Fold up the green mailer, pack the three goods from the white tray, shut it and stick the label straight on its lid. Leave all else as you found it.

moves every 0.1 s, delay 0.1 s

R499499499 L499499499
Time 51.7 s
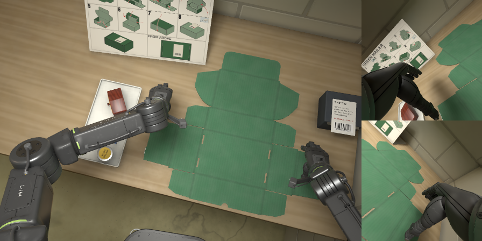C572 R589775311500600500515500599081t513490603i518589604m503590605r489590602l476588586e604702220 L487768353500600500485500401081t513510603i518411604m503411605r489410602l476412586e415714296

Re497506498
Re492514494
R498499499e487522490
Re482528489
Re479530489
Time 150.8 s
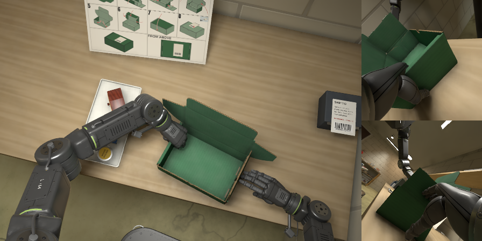C572 R550787295430560537448420530081t512490603i518589604m503589605r489590602l476588586e580740214 L493802332500600501417500556003t514472603i516456605m505457605r489458602l477459591e421736303

R481494512496499490500t500506502i500497501m500499500e504497497
R479497512498500495500t500511503i500493502m500495501r500496500l500498501
R479501512501500501500t500502501i500498501m500499501l500497502
R480504511502500505500t500501500i500497500m500499500r500497500l500498502
R482506509t500502500i500499500m500499500r500497500l500498501
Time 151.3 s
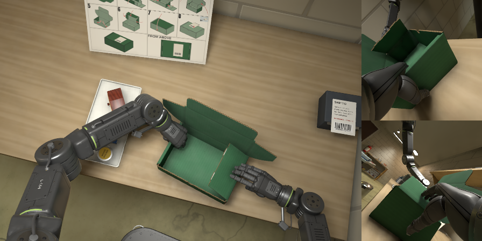C572 R544785299435567535441426531076t512496605i518585606m503584605r489586602l476585587e581740214 L493802332500600501417500556003t514472603i516456605m505457605r489458602l477459591e421736303

R484506509500500501500t500511502i500495501m500496500r500496500l500497501
R486505508497500495500t501523502i500490502m500493500
R488504507495500490500t501524501i500487502m500493501r500498500
R490503505493500487500t501513500i500493501m500496501r500496500l500499500
R491503505492500485500t500504500i500499500m500501500
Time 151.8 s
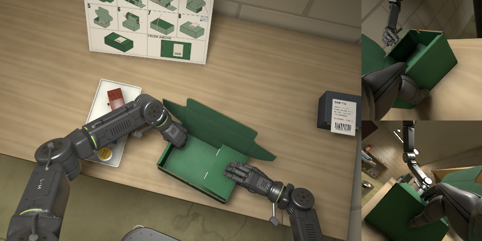C572 R538787301437570533438429533056t512508607i518576607m504577605r489582602l477579590e578742216 L493802332500600501417500556003t514472604i516456605m505457605r489458602l477459591e421736303

R491504505492500485500t500497500i500506499m500504500
R492506505492500485500i500507499
R494507503492500486500t500498500l499503499
R497507502493500487500i500499500r500499500
R498506501493500488500t501501499l499502499
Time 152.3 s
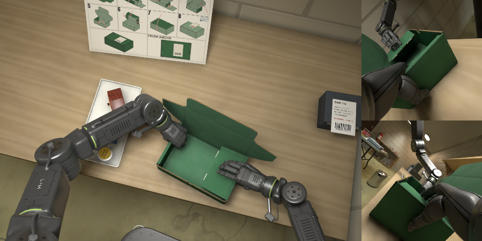C572 R536789302453584525425446539066t512503607i518582606m503581605r489579602l478577591e583737218 L493802332500600501417500556003t514472603i516456605m505457605r489458602l477459591e421736303

R499505501494500489500
R500505501494500489500m500499500
R500504501495500490500i500498500r500499500
R500505501495500490500t500501500m500498500r500498500l500502500
R500504500495500491500i500497500m500498500
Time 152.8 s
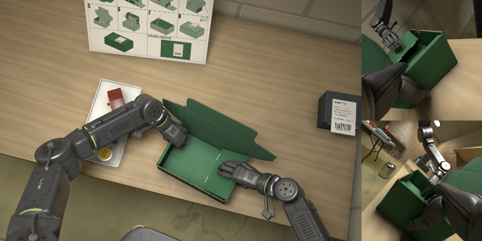C572 R537791302468593517417464544064t513504606i518580606m503580605r490578602l477576591e586732221 L493802332500600501417500556003t514472603i516456605m505457605r489458602l477459591e421736303

R501505500495500491500t500502500m500498500r500498500l500501500
R501504500496500492500m500498500
R501504500496500492500i500498500l500499501
R501504500496500492500t500501500i500498500m500498500r500499500
R502504500496500492500t500501500i500498500r500498500l500499500
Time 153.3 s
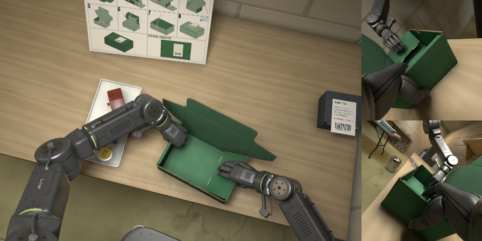C572 R538793302480597511414477546059t513506606i517578606m503578605r490576602l477576591e588729223 L493802332500600501417500556003t514472603i516456605m505457605r489458602l477459591e421736303

R502503500496500492500t500502500i500497500m500498500l500499500
R502503499496500493500m500498500e503491509
R501503499496500493500r500498500l500499500
R502503499496500493500t500502499i500498500m500498500
R502503499496500493500i500498500l500499500
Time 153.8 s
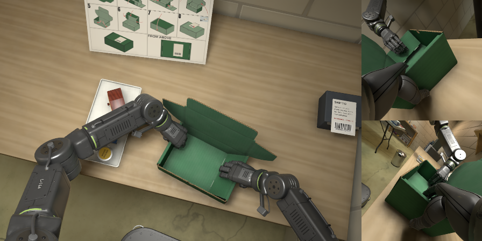C572 R539794301491599505412489546056t513508606i517576606m503576605r490574602l477575591e589726226 L493802332500600501417500556003t514472603i516456605m505457605r489458602l477459591e421736303

R502502499496500494500t500502499i500497500m500497500l500498500
R501502500497500494500t500503500i500495500m500495500r500498500l500496500
R501502500498500496500t500504500i500494500m500495500l500496500
R500503499498500497500t500504500i500494500m500495500l500496500
R500503499t500504500i500494500m500495500r500499500l500497500
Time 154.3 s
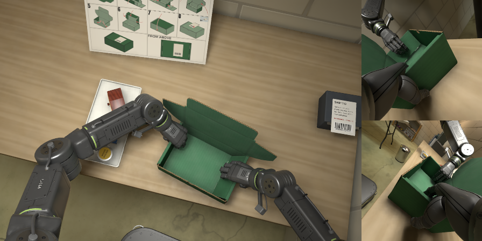C572 R540795301499600501412498547048t513512605i517573606m503573605r490572602l477570591e589724229 L493802332500600501417500556003t514472603i516456605m505457605r489458602l477459591e421736303

Rt500504499i500494500m500495500l500496500
R500502500t500504499i500494500m500495500r500499500l500496500
Rt500504499i500494499m500495499l500496500
Rt500504499i500494499m500495499r500499500l500497500
Rt500504500i500494500m500495500r500499500l500497500
